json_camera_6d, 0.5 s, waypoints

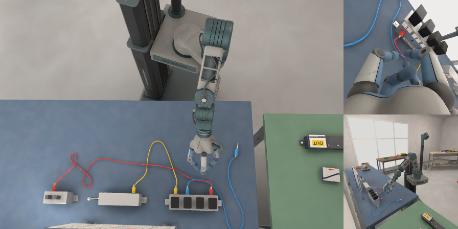R 131 220 1197, 2 89 45, -100 -1 7, 21, tips 0 -20 158, 26 0 158, 0 20 158, 24 0 99. Base. Camera 1292, -5 -30 -95
{"arm": {"position": [0.131, 0.220, 1.197], "rotation": [-0.064, 0.453, -0.889, -0.998, -0.012, 0.066], "gripper": 0.021, "thumb": [0.000, -0.020, 0.158], "index": [0.026, 0.000, 0.158], "middle": [0.000, 0.020, 0.158], "ring": [0.024, 0.000, 0.099]}, "base": [0.000, 0.000, 0.000]}

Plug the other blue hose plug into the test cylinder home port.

{"arm": {"position": [0.289, 0.122, 1.233], "rotation": [-0.094, 0.671, -0.735, -0.996, -0.059, 0.073], "gripper": 0.021, "thumb": [0.000, -0.020, 0.158], "index": [0.026, 0.000, 0.157], "middle": [0.000, 0.021, 0.158], "ring": [0.024, 0.000, 0.099]}, "base": [0.000, 0.000, 0.000]}
